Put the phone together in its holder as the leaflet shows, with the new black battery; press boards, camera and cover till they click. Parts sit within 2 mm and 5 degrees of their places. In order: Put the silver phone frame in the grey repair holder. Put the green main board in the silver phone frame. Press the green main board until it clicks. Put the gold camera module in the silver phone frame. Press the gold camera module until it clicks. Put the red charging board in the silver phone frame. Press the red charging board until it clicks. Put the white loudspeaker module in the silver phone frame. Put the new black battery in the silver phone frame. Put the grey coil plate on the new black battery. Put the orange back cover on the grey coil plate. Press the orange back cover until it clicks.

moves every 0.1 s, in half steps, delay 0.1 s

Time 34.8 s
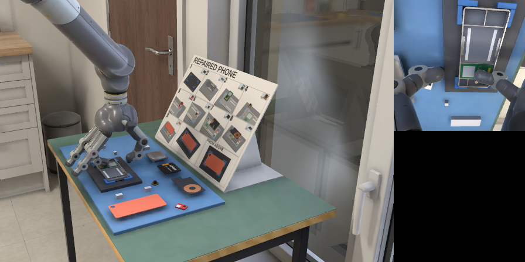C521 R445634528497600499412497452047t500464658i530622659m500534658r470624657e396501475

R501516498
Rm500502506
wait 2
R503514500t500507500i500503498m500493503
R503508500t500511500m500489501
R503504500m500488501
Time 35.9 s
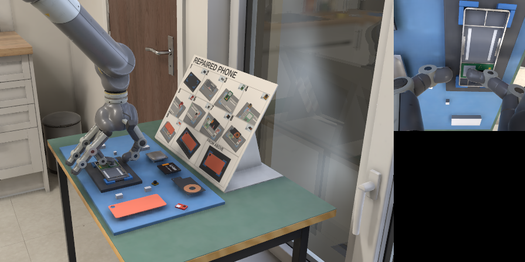C521 R445633529498600499412497452018t500478658i530624657m500519660r470624657e396500475

R510486490500522500500t500496499m500498499
R518488484500540500500t500497499i500495504m500495499r500496504
R525488479500556500500t500499499i500501500m500500501r500501500
R533490473500570500500t500502499i500498502m500498499r500498502
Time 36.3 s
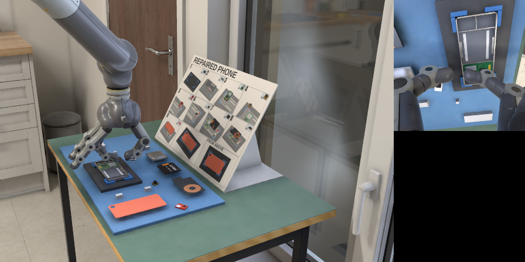C521 R447631527498600500405498469015t500478658i530624657m500517659r470624657e395498474

R537492468500578500500t500503501i500502498m500499501r500502498
R538496467500580500500t500501500i500500501m500498499r500501499
R538498469500582500500t500501500i500496504m500497500r500499500
R537500468500582500500i500501499m500499500r500503498
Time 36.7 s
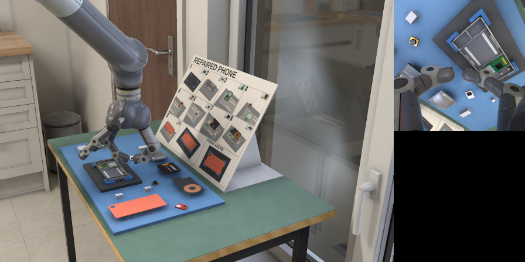C521 R456629519498600501406498533011t500480658i530623658m500515660r470622659e395497474

R537502468498580499500t500502499i500497503m500498499r500501499
R537506468498580499500t500501500i500502498m500501500r500505495
R537508471500580500500t500502501i500505496m500502501r500505496
R536510472500574500500t500502501i500505496m500502501
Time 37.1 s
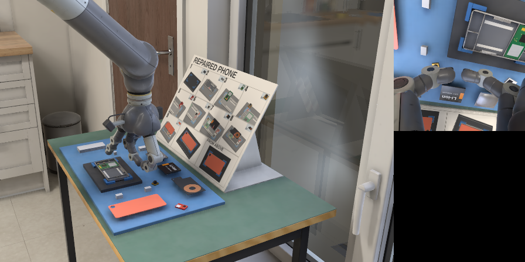C521 R464630512499600502444498583009t500481657i530621661m500513659r470620661e396499475

R530512473500566500500r500503497
R523512478498554499500t500501500r500504496
R517512486498540499500
R512510492500524500500r500503497
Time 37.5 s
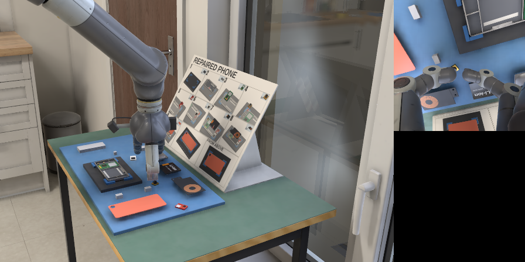C521 R470632507499600502488498599009t500483658i530624658m500515660r470621660e397503477

R505508494501514498500
R501504496
Rr500503497
hold
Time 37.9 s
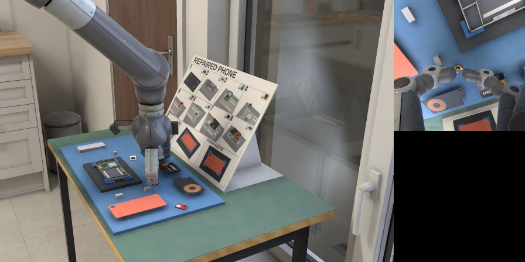C521 R472634506500600502497498600009t500483658i530623658m500515660r470620661e398505477

Rr500503497
R500500500r500503497
R503504500r500503497
R504510498499502502500r500507494
R503512497
